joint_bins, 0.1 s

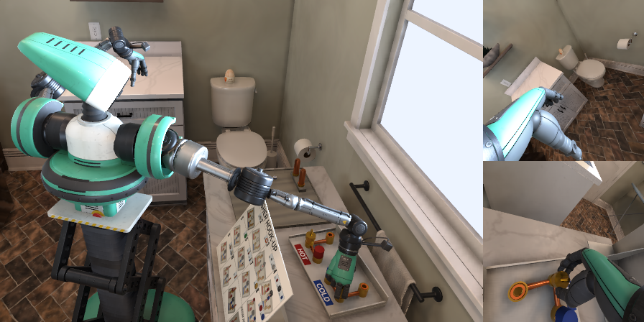R joints 120 106 -148 28 92 -80 119, -51 -821 869, 19 -4 -98, -96 19 -20, 26, tips 12 26 124, 25 67 125, 6 68 125, -10 43 56, -22 42 51. L joints 93 32 -56 104 62 -108 59, 489 83 1237, 0 0 -100, -100 0 0, 96, tips 15 12 123, 21 -106 124, 4 -106 125, -13 -107 122, -28 -104 102. Torso joints 311. Base. Camera -917 -646 1884, 81 16 -56, 22 -97 4

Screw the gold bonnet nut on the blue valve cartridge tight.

128 128 128 128 128 128 128 31 128 128 128 128 128 128 128 128 128 128 128 128 128 128 128 128 128 128 128 128 128 128 255 128 128 128 128 128 128 128 128 128 128 128 128 128 128 128 128 128 128 128
